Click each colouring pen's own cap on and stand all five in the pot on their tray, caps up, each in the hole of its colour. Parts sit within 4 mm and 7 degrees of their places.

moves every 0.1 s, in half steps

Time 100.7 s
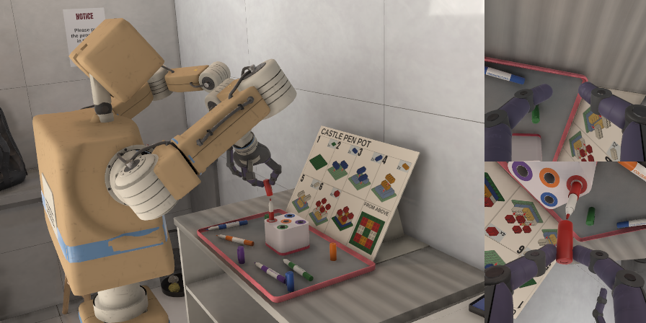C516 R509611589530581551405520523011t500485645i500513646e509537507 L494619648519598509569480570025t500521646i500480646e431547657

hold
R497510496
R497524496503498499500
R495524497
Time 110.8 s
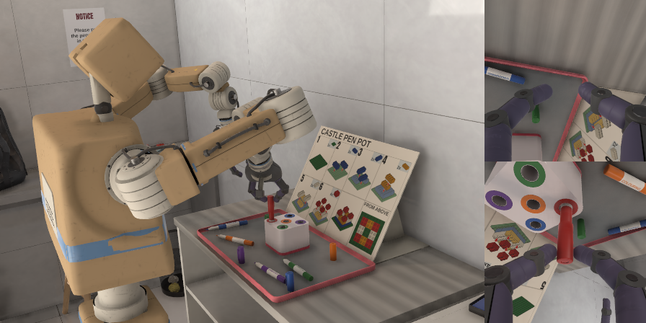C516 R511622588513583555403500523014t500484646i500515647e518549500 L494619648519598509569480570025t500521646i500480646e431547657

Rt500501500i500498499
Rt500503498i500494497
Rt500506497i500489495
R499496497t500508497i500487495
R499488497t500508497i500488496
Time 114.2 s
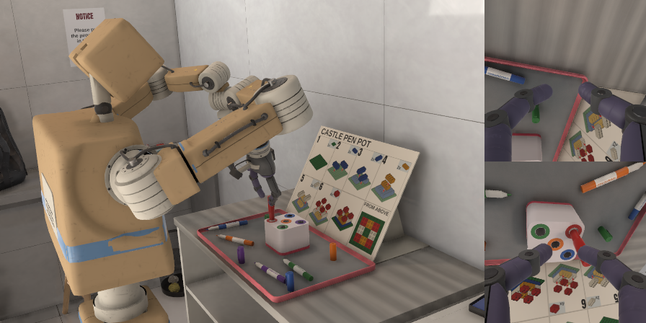C516 R508617574509593535450474583025t500479646i500520647e516544499 L494619648519598509569480570025t500521646i500480646e431547657

R493518461487560522500e494490504
R493518461488560521500e494490504
R493522459486560520500e496494505
R493524461487560518500e496500507
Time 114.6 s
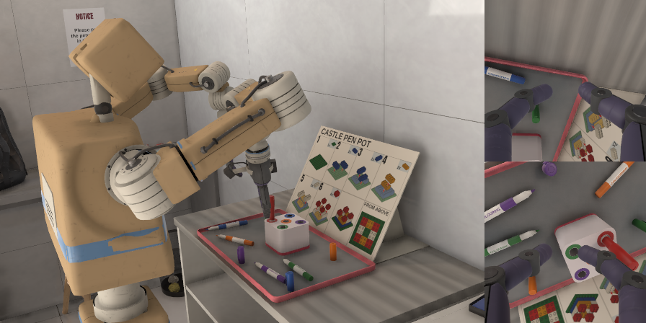C516 R507622566506597522495478597025t500479646i500520647e515541500 L494619648519598510569479570025t500521646i500480646e431547657

R493526461486562515500e496500507
R493530461485562513500e497504510
R493532461486562511500
R493538461486562511500
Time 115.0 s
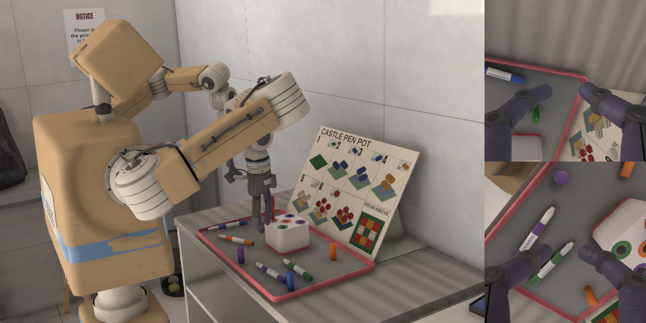C516 R506628559504599511536489592025t500479646i500520647e515543501 L494619648519598510569480570025t500521646i500480646e431548657

R493544461485560508500e505522512
R493546468488548505500e500514513
R495542482494528504500
R497530492497510501500
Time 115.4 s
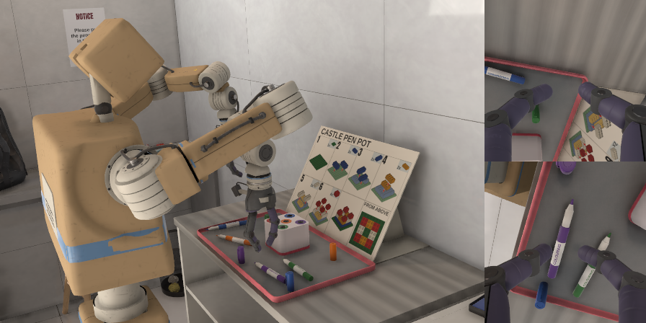C516 R504639551500600500570500571025t500479646i500520647e516547503 L494619648519598510569480570025t500521646i500480646e431547657

R500514496
hold
hold
hold
R497514496500510500500
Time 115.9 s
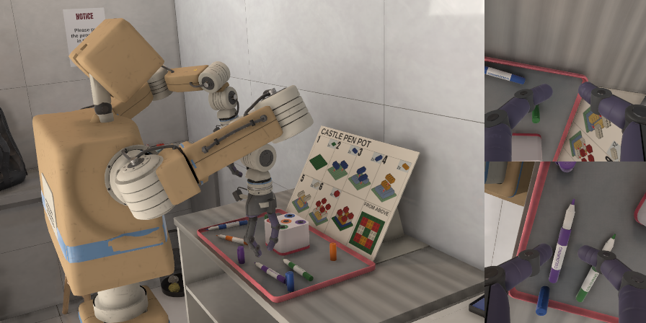C516 R505641551500600500571500570025t500479646i500520647e517549503 L494619648519598510569480570025t500521646i500480646e431547657

R496534498500520500500e515558505
R498544499502524501500e526610497
R502536496500520500500e521604497
R503518495e508552502
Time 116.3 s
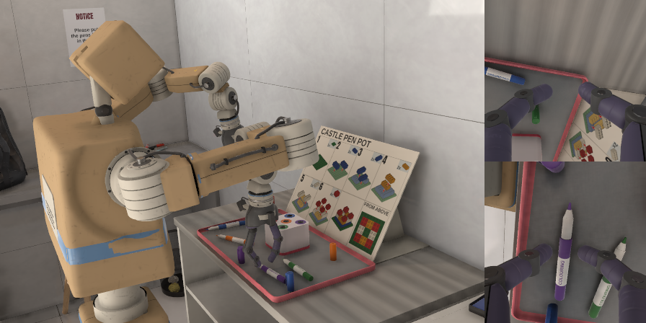C516 R505649551499600500581501559025t500479646i500520647e520566503 L494619648519598510569480570025t500521646i500480646e431548657

hold
hold
hold
R499498497502496501500
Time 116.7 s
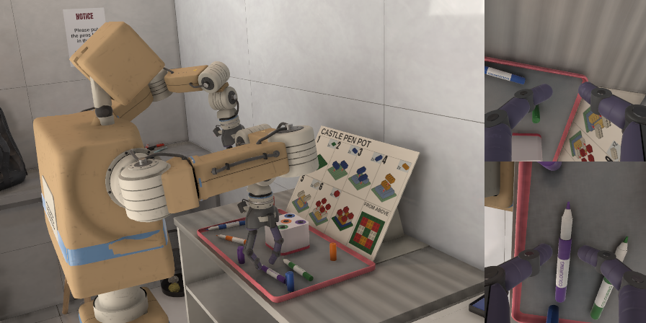C516 R505649551500600499581500558025t500479646i500520647e520567504 L494619648520598510569479570025t500521646i500480646e431548657

R500500496502490501500e504494495
R498508495500486500500
R495514496500484500500e501494503
R497514496e501494503
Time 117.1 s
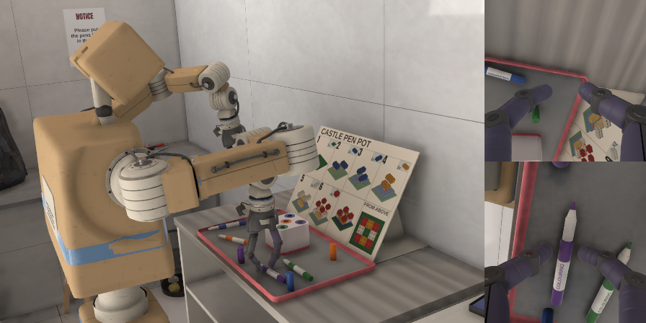C516 R504652550500600500575500566025t500479646i500520647e520566503 L494619648519598510569480570025t500521646i500480646e431548657

R499508497e499498502
Re499498502
hold
hold
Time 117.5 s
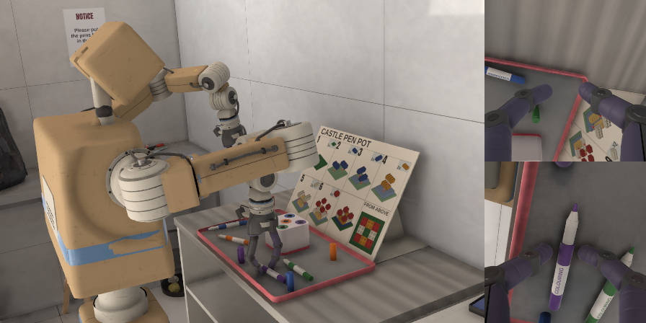C516 R505653550500600500575500567025t500479646i500520646e520565504 L494619648519598509569480570025t500521646i500480646e431548657

hold
Rt500504500i500496500
hold
Rt500504500
Rt500504500i500495500
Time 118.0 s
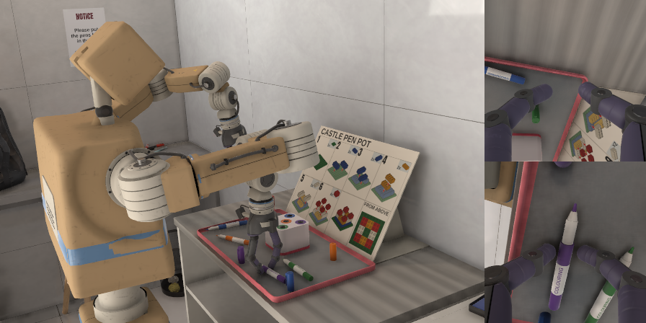C516 R505653551500600500575500567020t500483646i500519647e520565503 L494619648519598509569480570025t500521646i500480646e431548657

Rt500504500i500495500
Rt500504500i500495500
Rt500504500i500494499
Rt500504500i500493499
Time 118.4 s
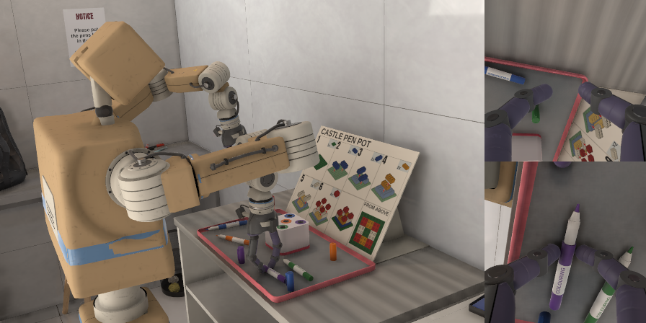C516 R505653551500600500575500567013t500487646i500517647e520565503 L494619648519598509569480570025t500521646i500480646e431548657

Rt500504500
Rt500501500i500496499
Rt500504498i500491497
Rt500507496i500487494
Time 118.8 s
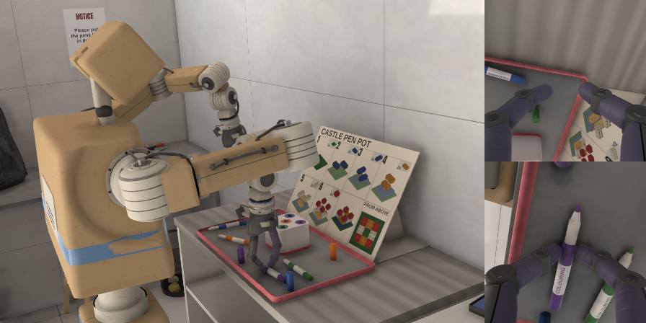C516 R505652551500600500575500567011t500489646i500517647e520565503 L494619648519598509569480570025t500521646i500480646e431548657

Rt500508496i500486494
hold
Rt500508497i500488496
hold
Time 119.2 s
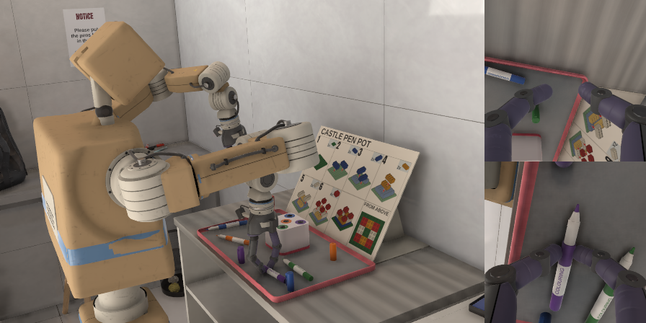C516 R505653550500600500575500567009t500489645i500515646e520565503 L494619648519598509569480570025t500521646i500480646e431548657

hold
R499480497e498480499
R502458501504500502500e502466487
R511434510516502508500
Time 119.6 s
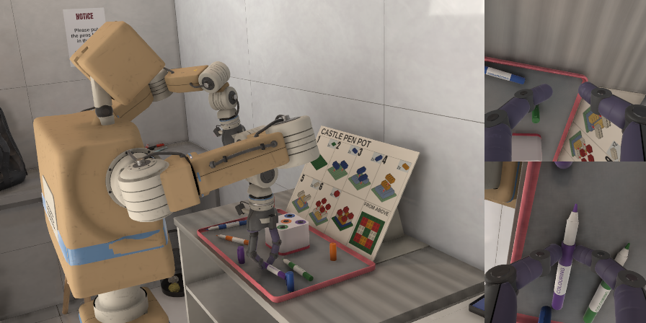C516 R505649551499600501575500566008t500489646i500515646e520562502 L494619648519598509569480570025t500521646i500480646e431548657

R523422522531504515500
R532418534542504523500
R540420542550506529500
R542426545556508532500
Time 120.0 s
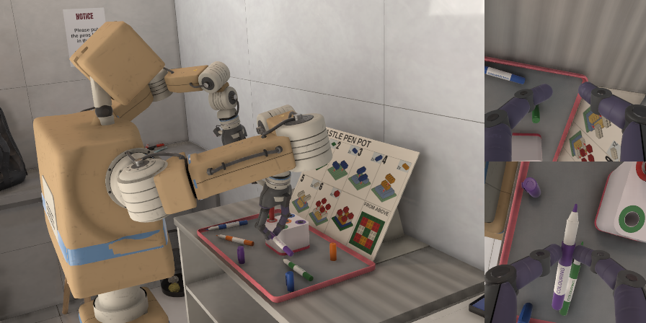C516 R511632559484594530578493563008t500489646i500514646e525560485 L494619648519598509569480570025t500521646i500480646e431548657

R542436545556508532500
R545440549558506535500
R542448550557506534500e504556460
R542456550557506534500
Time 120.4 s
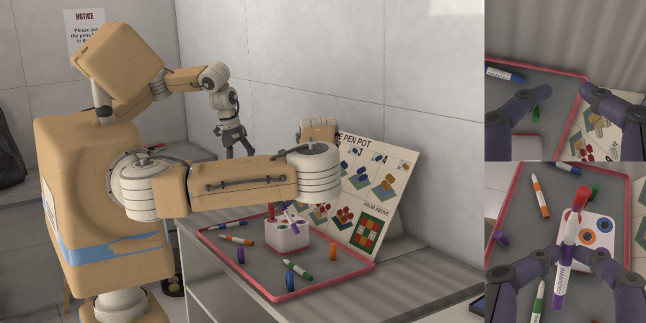C516 R520619570466568565583489555008t500489646i500514646e526570471 L494619648519598510569479570025t500521646i500480646e431548657

R542464552557506534500
R542478552556504536500
R538492550552504534500
R523512531536504522500
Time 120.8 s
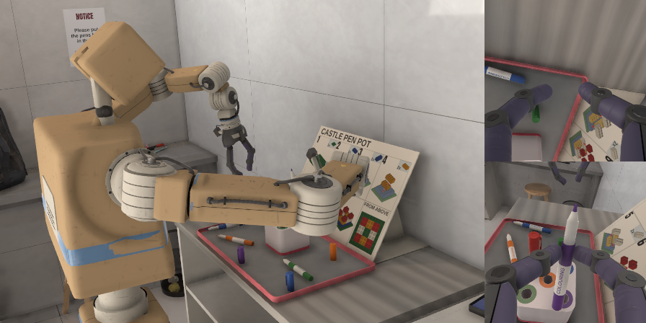C516 R529612582456528585587491548008t500489646i500514646e525586474 L494619648519598510569479570025t500521646i500480646e431548657

R505524513517502511500
R496516503
hold
R496500500
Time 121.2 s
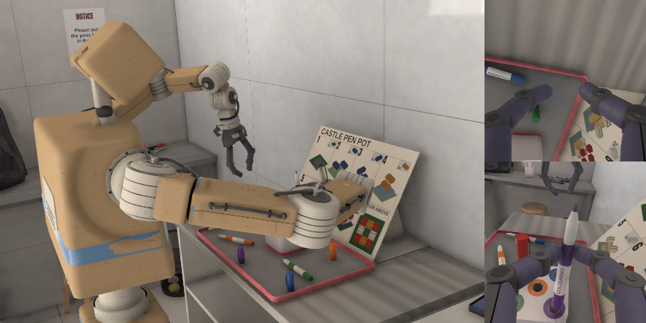C516 R531615583455519587588491547008t500489646i500514646e524591475 L494619648519598510569479570025t500521646i500480646e431548657

hold
hold
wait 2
R496498500
hold
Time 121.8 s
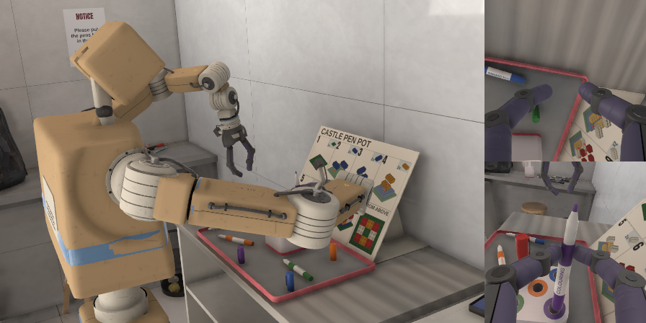C516 R530616584455519587588491547008t500489646i500514646e524591476 L494619648519598510569480570025t500521646i500480646e431548657

hold
R496496498
hold
R495498497501500498500e498492508
R493504496502498496500
